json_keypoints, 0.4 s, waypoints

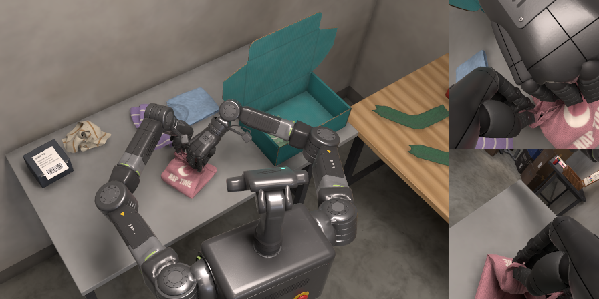R 479 -28 110, -3 21 -98, -31 93 21, 0, tips 15 37 124, 22 50 126, 3 48 126, -12 47 122, -27 49 109. L 575 5 111, -4 20 -98, -32 92 21, 0, tips 17 -44 124, 23 -57 127, 3 -47 125, -13 -47 122, -28 -49 109. Base. Camera -451 368 1560, 53 -28 -80, -42 -91 3
{"right": {"points": [482.8, -52.9, 227.4, 481.8, -37.1, 108.1, 475.5, -18.6, 112.2], "thumb": [14.8, 37.1, 123.7], "index": [21.6, 50.3, 125.7], "middle": [2.9, 48.4, 126.3], "ring": [-12.2, 46.8, 122.0], "little": [-27.1, 48.6, 109.3]}, "left": {"points": [579.3, -20.0, 227.9, 571.4, 13.8, 112.7, 577.7, -4.7, 108.5], "thumb": [16.8, -44.0, 124.2], "index": [22.7, -56.7, 127.4], "middle": [2.9, -46.8, 124.6], "ring": [-13.0, -46.8, 121.9], "little": [-28.0, -49.4, 109.4]}, "base": [0.0, 0.0, 0.000]}

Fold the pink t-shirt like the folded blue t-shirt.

{"right": {"points": [492.8, -83.4, 218.5, 492.0, -65.5, 99.4, 484.4, -47.5, 103.9], "thumb": [21.7, 80.6, 97.8], "index": [17.6, 21.9, 110.2], "middle": [5.4, 33.6, 117.7], "ring": [-12.2, 47.5, 122.0], "little": [-27.1, 48.5, 109.3]}, "left": {"points": [586.3, -44.1, 219.3, 577.7, -8.9, 104.4, 585.4, -26.9, 100.1], "thumb": [21.8, -87.6, 95.8], "index": [17.6, -22.5, 110.4], "middle": [5.6, -36.2, 118.1], "ring": [-13.0, -47.3, 121.6], "little": [-27.8, -49.6, 109.4]}, "base": [0.0, -0.8, -0.001]}
